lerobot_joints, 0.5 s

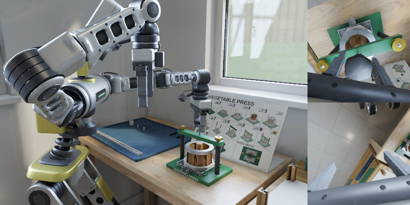R joints 147 62 -107 104 -55 115 -134, 330 -301 404, 0 0 -100, 0 100 0, 110. L joints 92 24 -82 83 -89 99 -104, 494 94 197, -1 0 -100, -30 95 0, 58. Torso joints 347. Base. Camera 421 -934 535, -11 97 -22, 99 11 -2
{"right_j1.pos": 146.7, "right_j2.pos": 61.6, "right_j3.pos": -107.2, "right_j4.pos": 104.1, "right_j5.pos": -55.1, "right_j6.pos": 115.3, "right_j7.pos": -133.6, "right_grip.pos": 100, "left_j1.pos": 92.0, "left_j2.pos": 24.3, "left_j3.pos": -82.5, "left_j4.pos": 82.6, "left_j5.pos": -88.8, "left_j6.pos": 98.6, "left_j7.pos": -103.9, "left_grip.pos": 53, "t1.pos": 346.5, "forward.pos": 0.0, "left.pos": 0.0, "turn_left.pos": 0.0}

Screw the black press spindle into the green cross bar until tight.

{"right_j1.pos": 146.8, "right_j2.pos": 61.4, "right_j3.pos": -107.2, "right_j4.pos": 103.8, "right_j5.pos": -55.0, "right_j6.pos": 115.5, "right_j7.pos": -133.7, "right_grip.pos": 100, "left_j1.pos": 93.6, "left_j2.pos": 24.7, "left_j3.pos": -84.6, "left_j4.pos": 83.0, "left_j5.pos": -87.2, "left_j6.pos": 97.0, "left_j7.pos": -40.6, "left_grip.pos": 53, "t1.pos": 344.9, "forward.pos": -0.1, "left.pos": 0.0, "turn_left.pos": 0.0}
